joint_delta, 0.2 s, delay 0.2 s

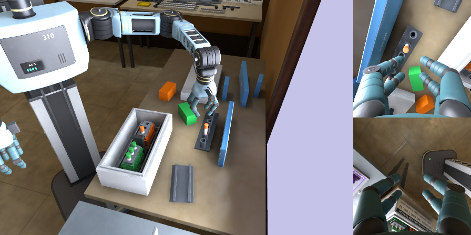R joints 84 64 -81 131 91 -95 -109, 363 -200 190, 0 0 -100, -100 6 0, 41, tips 19 -29 131, 19 29 131, -19 29 131, -19 -29 131. L joints 77 70 -78 90 -94 90 -95, 486 412 151, -1 0 -100, -42 -91 0, 28, tips 18 22 131, 19 -22 131, -19 -22 131, -19 22 131. Torso joints 708. Base. Camera 984 -86 735, -60 45 -66, 60 80 0

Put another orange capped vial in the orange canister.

Ri500500500m500500500r500500500 L495490499460492490471501i500499500m500500500r500500500 B500500500
